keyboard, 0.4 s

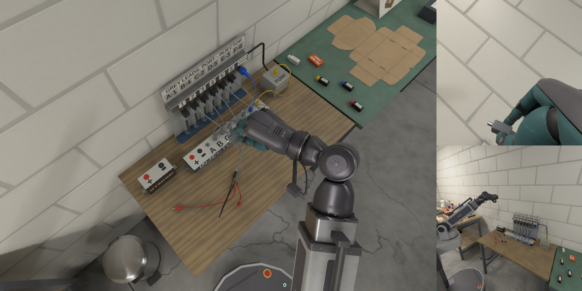R 37 556 289, -52 78 34, -66 -62 42, 0, tips 16 39 122, 16 62 122, 7 32 70, -8 28 64, -17 31 56. Base. Camera 1949, -2 90 43, 100 2 0

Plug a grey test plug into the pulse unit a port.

> a1 r11 s1 thumb 0 1 -1 index 0 -2 -1
